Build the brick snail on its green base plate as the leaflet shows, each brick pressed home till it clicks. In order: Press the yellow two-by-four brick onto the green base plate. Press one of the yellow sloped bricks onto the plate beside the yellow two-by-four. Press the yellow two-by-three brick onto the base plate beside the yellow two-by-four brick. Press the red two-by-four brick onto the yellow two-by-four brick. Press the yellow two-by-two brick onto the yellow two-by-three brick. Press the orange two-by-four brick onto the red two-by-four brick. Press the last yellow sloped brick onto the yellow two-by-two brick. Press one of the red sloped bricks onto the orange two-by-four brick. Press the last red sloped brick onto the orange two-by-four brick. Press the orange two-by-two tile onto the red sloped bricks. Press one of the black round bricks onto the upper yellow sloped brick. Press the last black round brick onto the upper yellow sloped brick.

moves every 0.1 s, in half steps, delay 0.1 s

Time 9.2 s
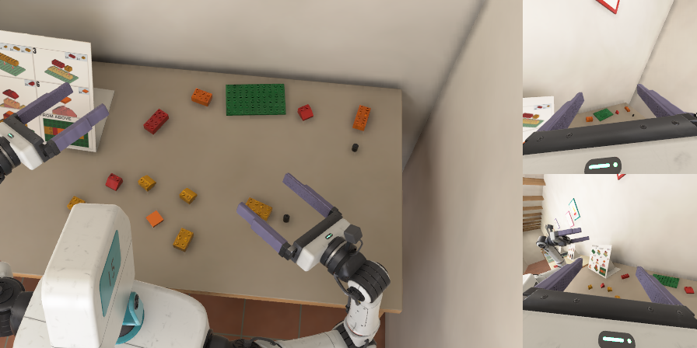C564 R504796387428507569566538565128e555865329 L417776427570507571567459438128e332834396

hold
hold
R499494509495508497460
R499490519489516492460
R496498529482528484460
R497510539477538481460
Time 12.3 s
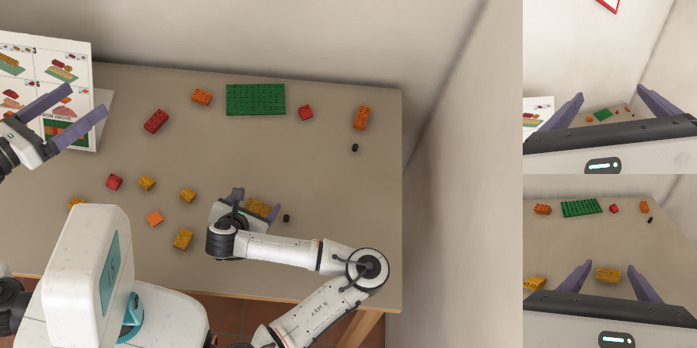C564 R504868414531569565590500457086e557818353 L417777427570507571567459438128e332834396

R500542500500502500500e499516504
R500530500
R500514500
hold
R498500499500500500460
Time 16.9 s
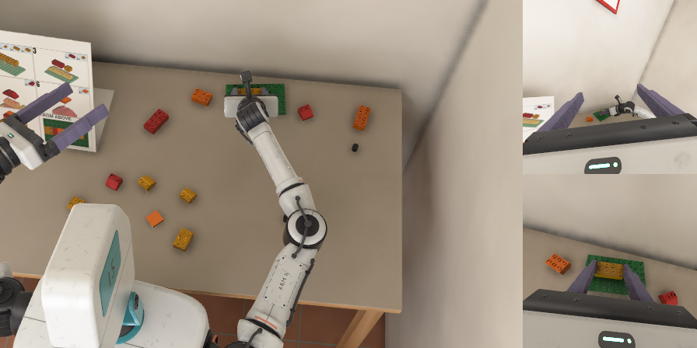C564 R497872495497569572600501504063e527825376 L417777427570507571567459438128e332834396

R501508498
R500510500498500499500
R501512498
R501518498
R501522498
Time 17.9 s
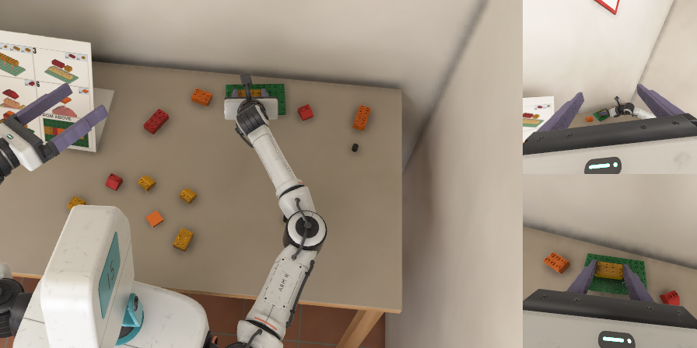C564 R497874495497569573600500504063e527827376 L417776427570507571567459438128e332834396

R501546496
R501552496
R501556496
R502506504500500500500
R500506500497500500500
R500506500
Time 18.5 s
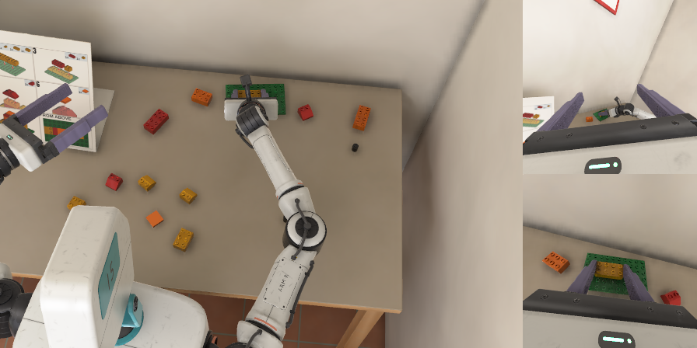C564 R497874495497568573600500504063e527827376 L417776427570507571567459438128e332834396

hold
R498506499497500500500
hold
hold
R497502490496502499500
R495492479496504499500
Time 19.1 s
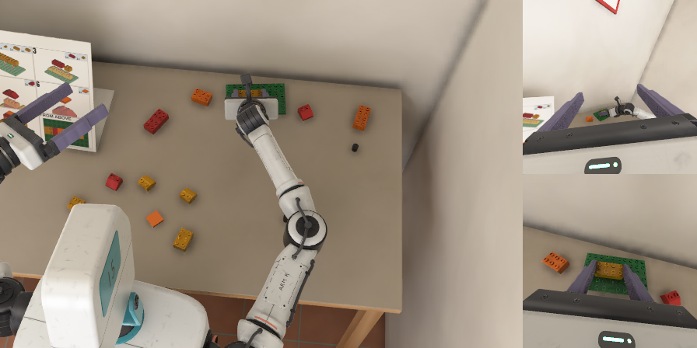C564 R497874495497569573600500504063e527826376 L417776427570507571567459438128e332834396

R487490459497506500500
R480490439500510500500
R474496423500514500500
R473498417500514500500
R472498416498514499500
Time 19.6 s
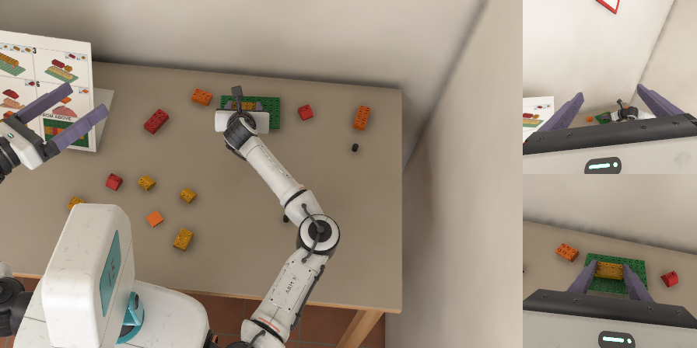C564 R493872482503569572600500496063e535824372 L417776427570507571567459438128e332834396

R472498416497514500500
R473498414499516502500
R473498414500516500500e504492498
R472500416498514499500e496490502
R472498416498514499500
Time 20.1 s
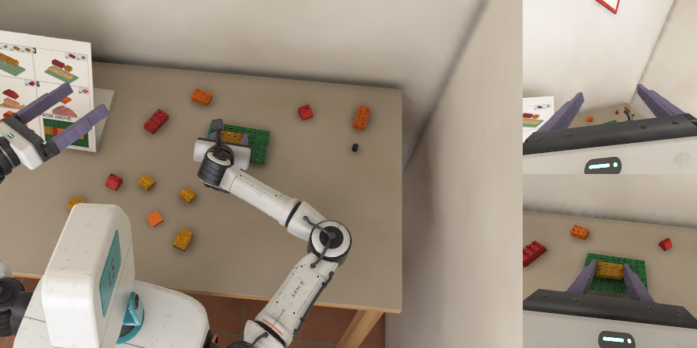C564 R485872459513569571598500482063e539823369 L417777427570507571567459438128e332834396

R478502430498512499500
R483510451498510499500
R490510473
R495504489500502500500
hold
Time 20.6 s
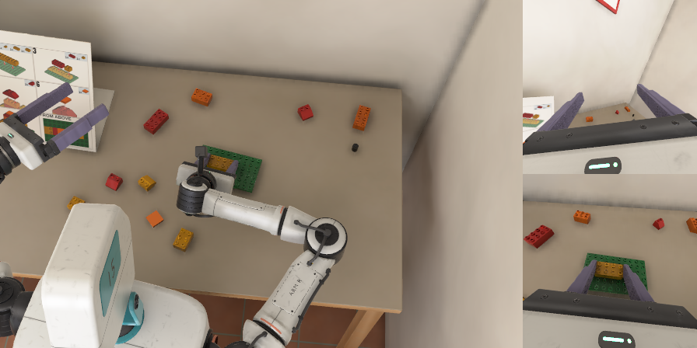C564 R480873443520570569596499473063e537823371 L417777427570507571567459438128e332834396

hold
hold
R500504500
R500508500500500500512
hold
hold
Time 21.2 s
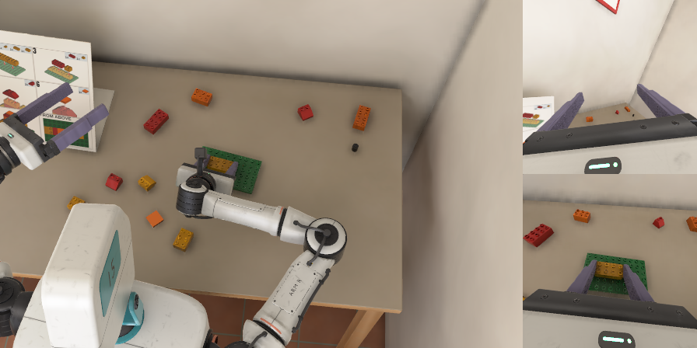C564 R480874443520570569596500473063e537824371 L417776427570507571567459438128e332834396

R500504500
hold
hold
hold
Re499484502
Re500462500
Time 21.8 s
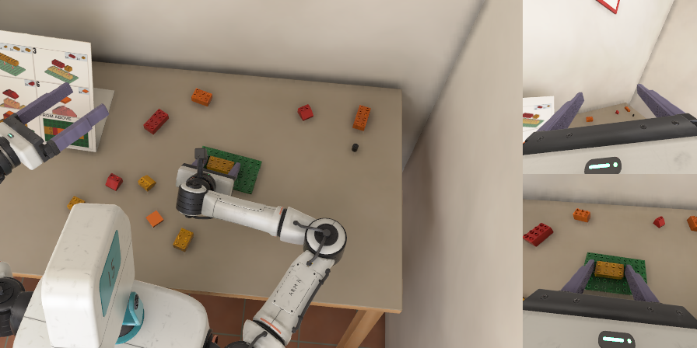C564 R480874443520570569596500473075e537824371 L417777427570507571567459438128e332834396

Re497448500
Re492448501
Re490448500
hold
hold
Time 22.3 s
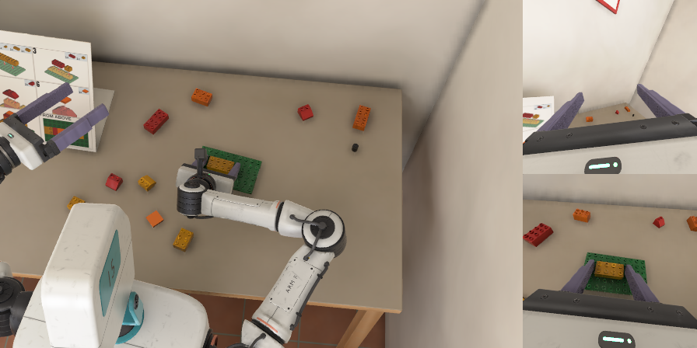C564 R480874443520570569596499473075e536812371 L417777427570507571567459438128e332834395

hold
R500478500
R497452498500502500480
R488426486500506500500e484454498
R472416470500514500500
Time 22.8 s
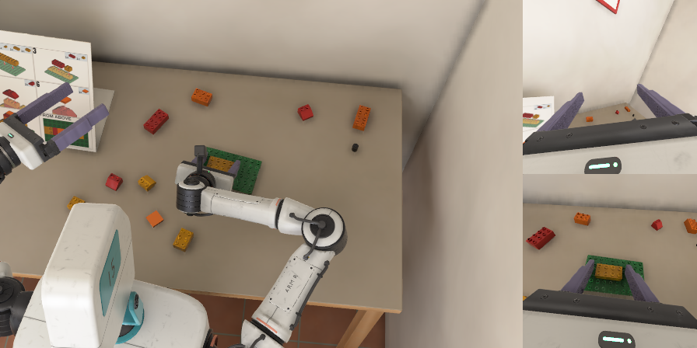C564 R480869442520570569596500472075e535809371 L417777427570507571567459438128e332834396

R448436446499526502500
R429472424497536500500e394468538
R427506420497538500500e376462532
R436528432497534500500e382458517
R465542460498520499500e420470505
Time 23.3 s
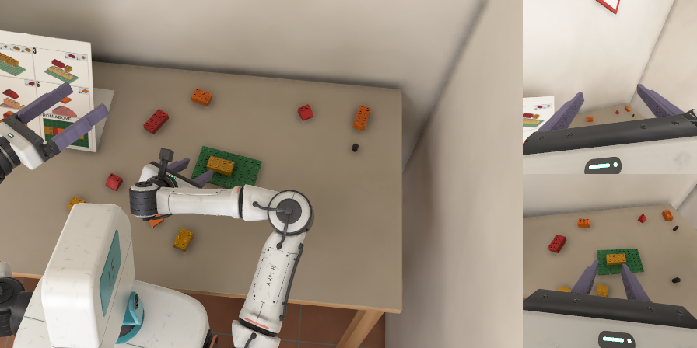C564 R465857427535571561587500450055e515797376 L417777427570507571567459438128e332834396

R489544485500508500500e461484499
R500530497e488494499
hold
hold
hold
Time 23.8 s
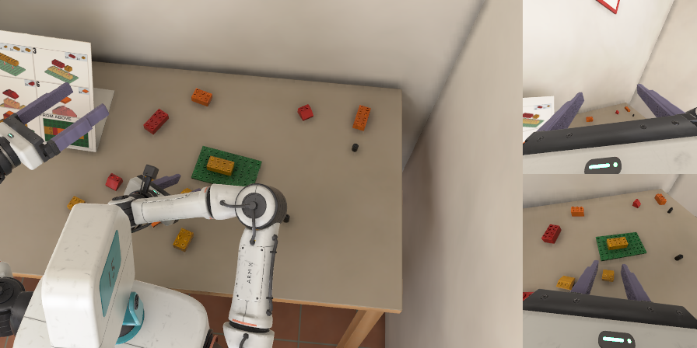C564 R460865422541571558581500442055e503793377 L417777427570507571567459438128e332834396

R500522500
R501542498
R500546500
R498540499
R500524500
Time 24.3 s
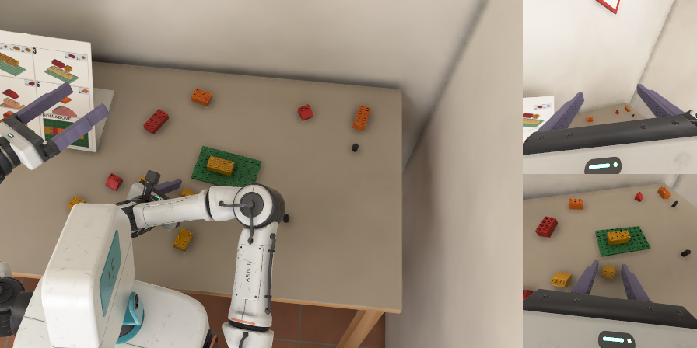C564 R460874422541571557581500442055e502797379 L417777427570507571567459438128e332834396

hold
hold
R500500500498498499460
R500500500498500499460
R500500500500500500460
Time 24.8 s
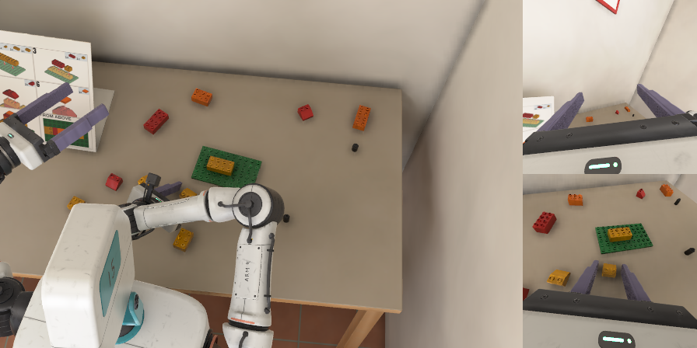C564 R461875422541571557582499442055e502798379 L417777427570507571567459438128e332834396

hold
hold
R500500500500500500460
hold
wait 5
R500478500
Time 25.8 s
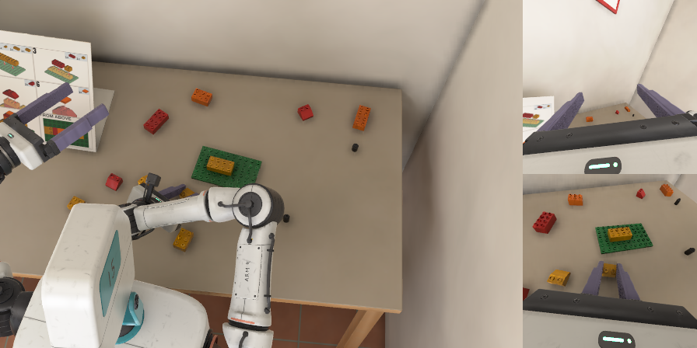C564 R461875422541571557582500442031e502798379 L417777427570507571567459438128e332834396

R500454503500498500500
R501434508500488500500
R501428516500474500500
R503450524500458500500
R503482530500446500500
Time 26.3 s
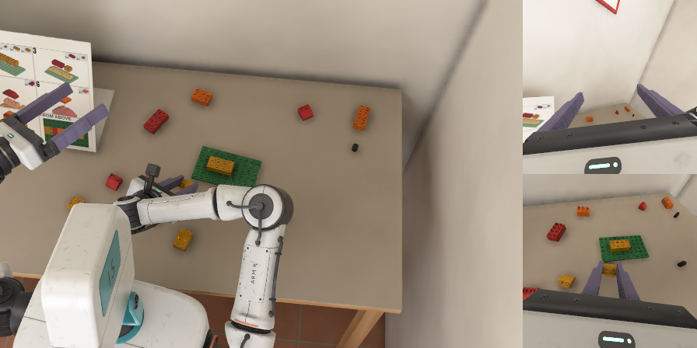C564 R461863423535571561587500451031e508791376 L417777427570507571567459438128e332834396

R504498532500440500500e598500467
R502500531500438500500e601510462
R501498530499438502500e599520458
R502500528499438502500e591526455
R503502527500438500500e580526454
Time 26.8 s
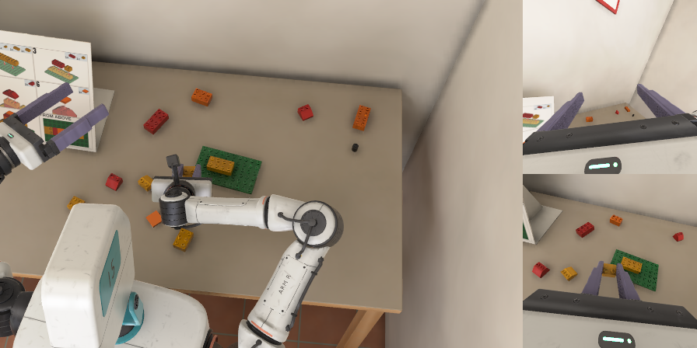C564 R461860433494572570600500509031e538794364 L417777427570507571567459438128e332834396

R503502524500438500500e566524456
R502500521500442500500e547518465
R503498520500446500500e530510475
R504498518500448500500e522518486
R504496518502450501500e520540497
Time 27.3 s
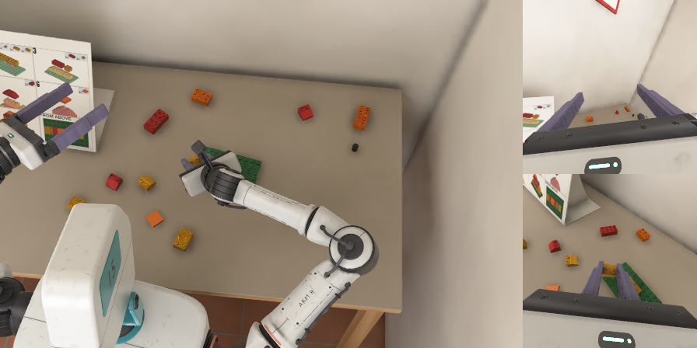C564 R462860438462572558583500555031e548797356 L417776427570507571567459438128e332834396

R504498518502452501500e515572510
R506500516500446500500e505588521
R508506516500442500500
R505524513502444501500
R502544511503454500500
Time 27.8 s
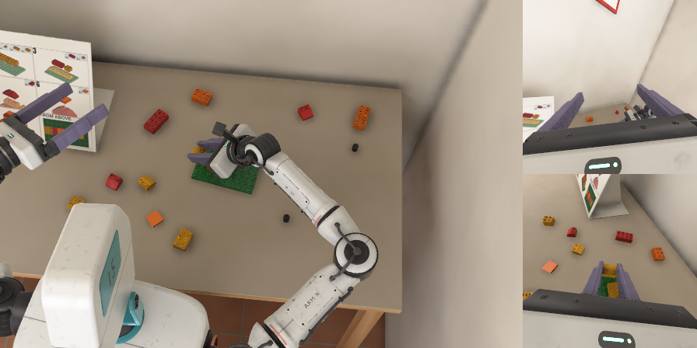C564 R464860443438572533548501588031e550814360 L417776427570507571567459438128e332834396

R503552507503474500500
R502546501
R500526500
hold
hold
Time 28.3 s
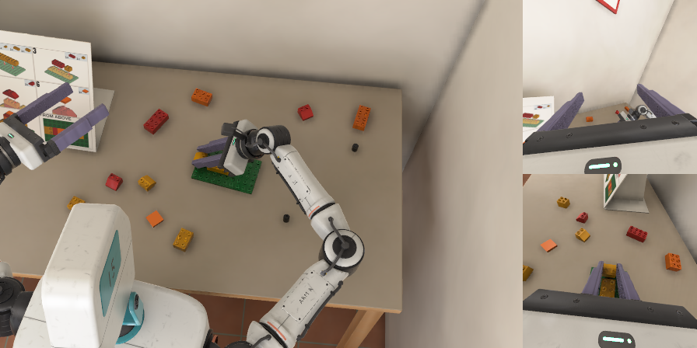C564 R465871444432571519528500596031e545824365 L417777427570507571567459438128e332834396

hold
R501500498
R504502498500498500500
R508504499
R510506500
R504504501
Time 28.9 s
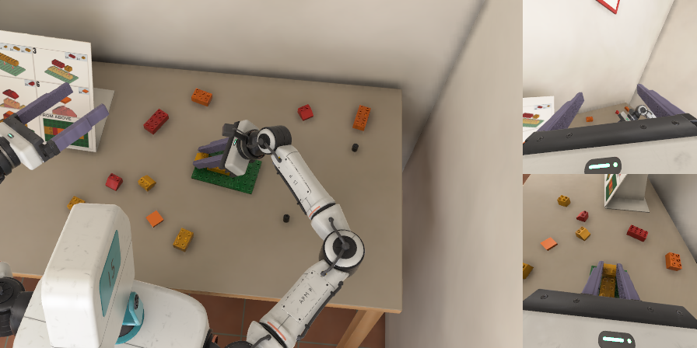C564 R466871444432571519527500596031e546824364 L417777427570507571567459438128e332834396

R502506501
R500508500
R500512500
R500512500
R501516498
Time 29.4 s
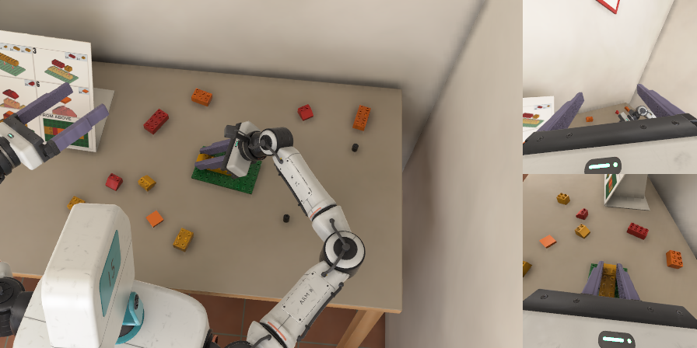C564 R466873444432571519527500596031e546825364 L417776427570507571567459438128e332834396

R501522498
R501526498498500496500
R501526498
R503532500
R503536500
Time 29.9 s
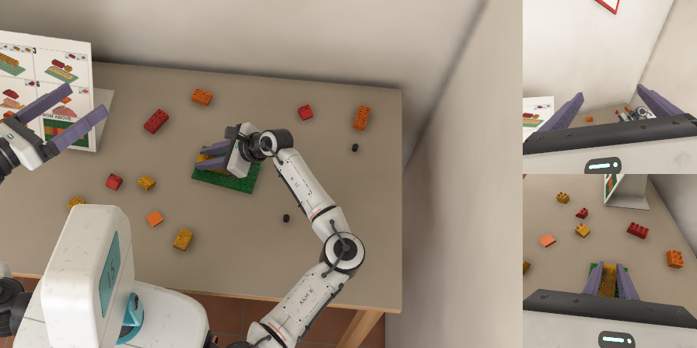C564 R466874444432571520527499596031e546826364 L417776427570507571567459438128e332834396

R502502501498500499500
hold
hold
R498502499
hold
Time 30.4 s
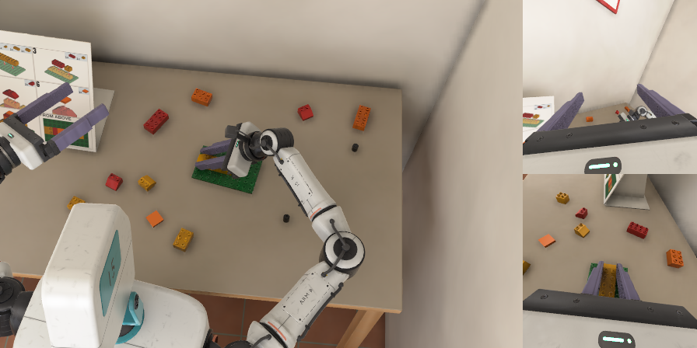C564 R467874444432571519527500596031e546826364 L417777427570507571567459438128e332834396

hold
R500502497500498500512
hold
R500502500498500499500
hold
hold
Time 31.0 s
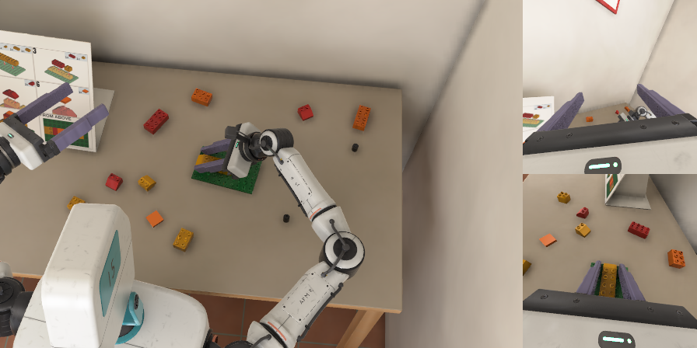C564 R466874444432571518526500596043e546826364 L417777427570507571567459438128e332834396

hold
R500478500
R500454497501498498512
R496434485501488498500
R492428467501476498500
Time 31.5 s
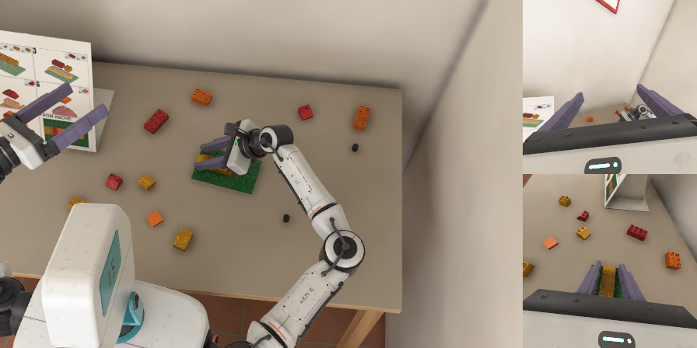C564 R466869444432571518526500597043e546823365 L417777427570507571567459438128e332834396

R487450446502460497500
R483480427502446494500
R482498418502440494500
R483500417502440494500
R486500416502440494500e473488520
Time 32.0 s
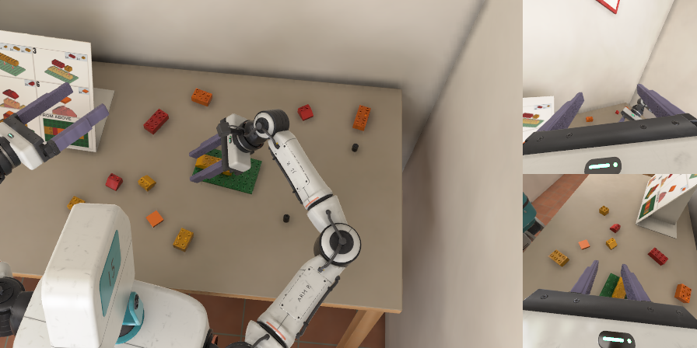C564 R463859428433574493487497599055e542819367 L417777427570507571567459438128e332834396

R488498417502438494500
R489500419502440494500
R488498420502440494500
R490498421500440493500
R491502423500440493500
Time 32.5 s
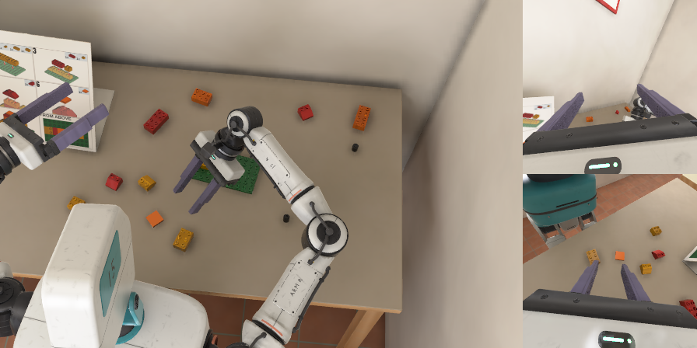C564 R459858406451578461435497576055e535817372 L417776427570507571567459438128e332834396

R494510429502444494500
R495520442502452494500
R497532466500472497500
R498538486500490500500
R501526496
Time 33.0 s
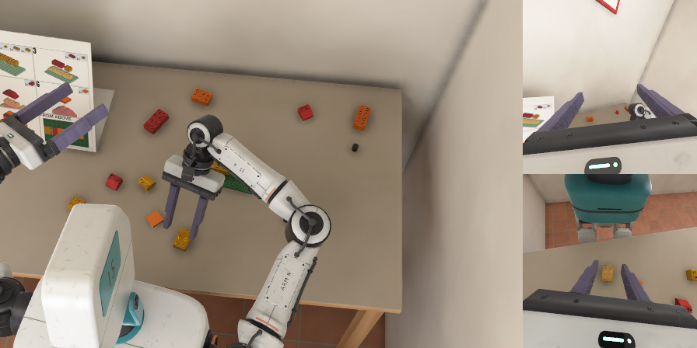C564 R457862390477581445408501540055e528818376 L417777427570507571567459438128e332834396

hold
hold
hold
R500520503e499504502
R502540504e499510502
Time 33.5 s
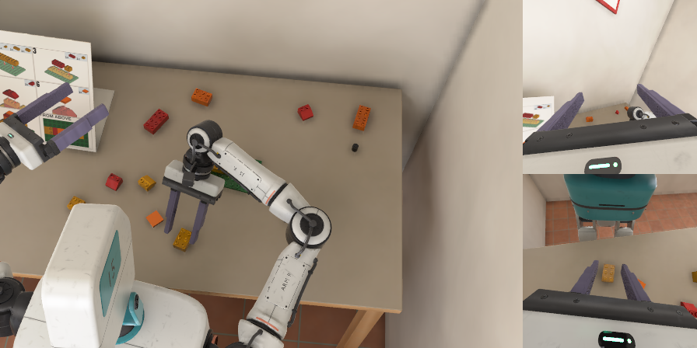C564 R457866389477581445408500539055e528820376 L417777427570507571567459438128e332834396

R500546503
R499540502500502500500
R500524500
hold
hold
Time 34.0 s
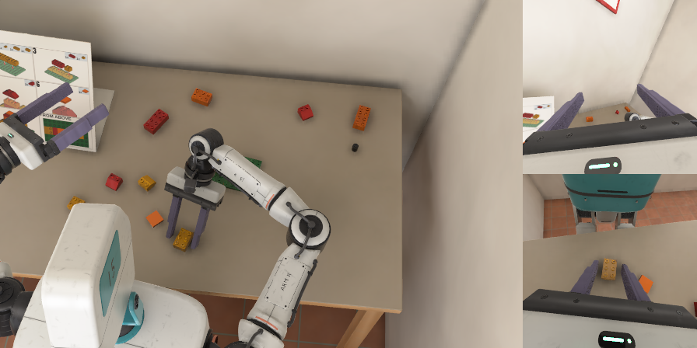C564 R458875390477580445408501540055e529824376 L417777427570507571567459438128e332834396

R500500500500500500460
R500500500500500500460
R500500500500500500460
R500500500500500500460
R500500500500500500490
R500500500500500500490
R500500500500500500490
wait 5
R500478500
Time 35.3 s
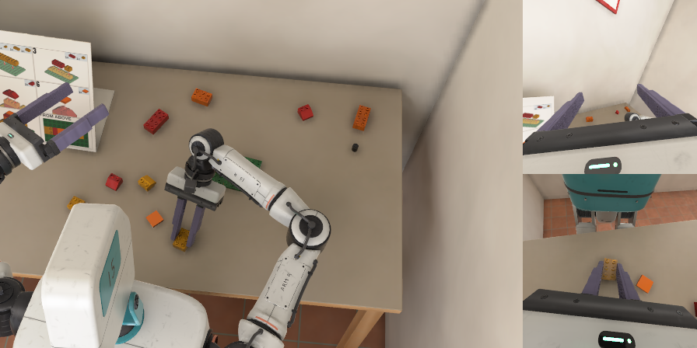C564 R458875390477580445408500540030e529824376 L417777427570507571567459438128e332834396

R502454501500502500500
R510434514500512500500
R519428528500524500500
R531450546500542500500
R543480560500556500500
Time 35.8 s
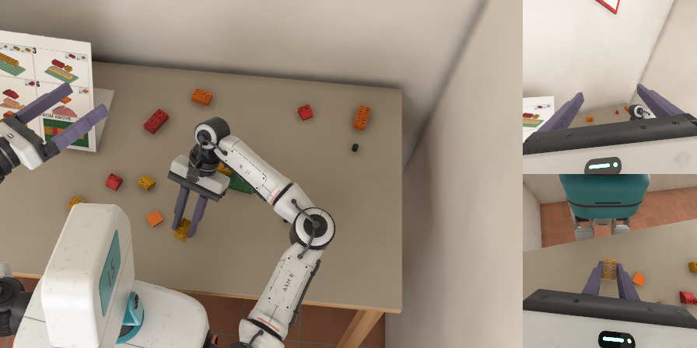C564 R460863393472581448412500548030e531818374 L417777427570507571567459438128e332834396

R550496568499560502500
R549500569500560500500
R548500571500562500500e544494465
R550500570500562500500
R554500573500560500500
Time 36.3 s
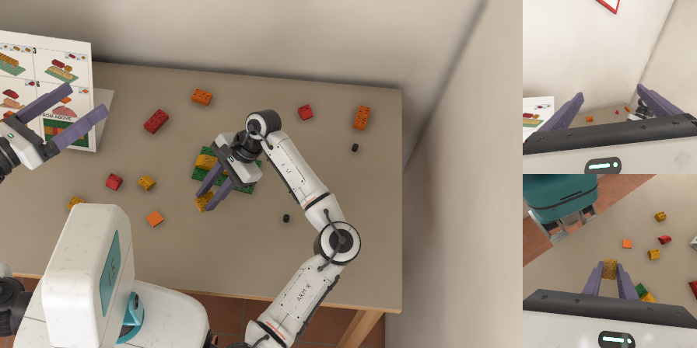C564 R472860411448580470451501587030e544817366 L417777427570507571567459438128e332834396

R554500573501560498500
R554500573501562498500
R555502571501560498500
R549522562501552498500
R540544551500542500500
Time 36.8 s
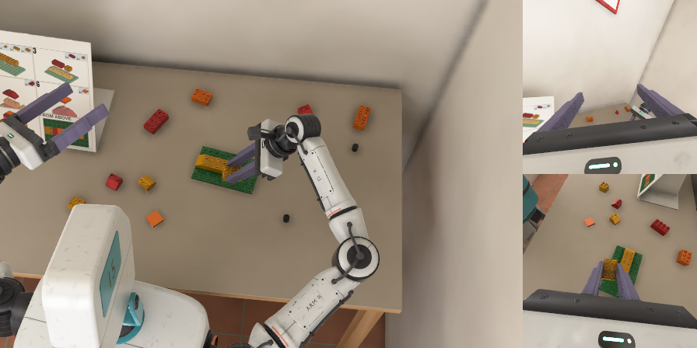C564 R487860430441581503506501600030e552817358 L417776427570507571567459438128e332834396

R523552529502526501500
R510546510
R500528500
hold
hold
